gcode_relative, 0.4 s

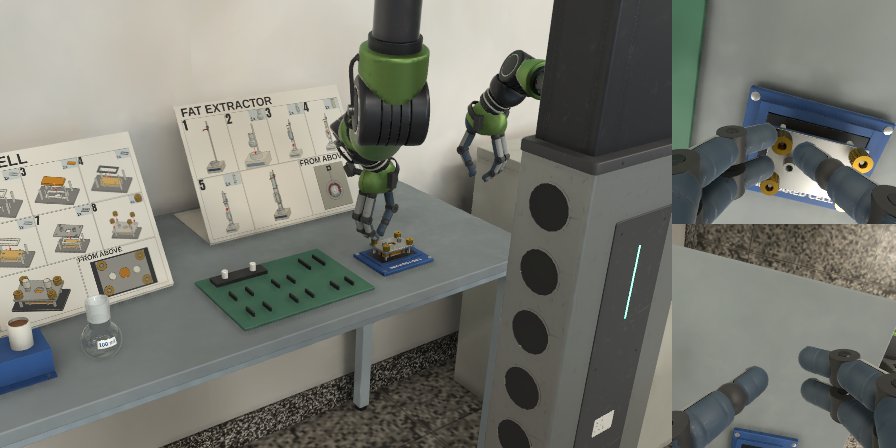R 389 -289 142, 0 0 -100, -95 -32 0, 20, tips 0 -19 146, 12 18 146, -12 18 146. L 400 -15 62, -2 2 -100, 17 -99 -2, 11, tips 0 15 145, 12 -13 146, -12 -13 146. Base. Camera -678 854 681, 75 -53 -40, -57 -82 2

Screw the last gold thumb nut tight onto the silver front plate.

T1 G91 G1 X0.0 Y0.0 Z0.0 A0.0 B0.0 C0.0 S20.5
T2 G91 G1 X1.9 Y1.2 Z-2.2 A-0.4 B0.3 C26.7 S11.3
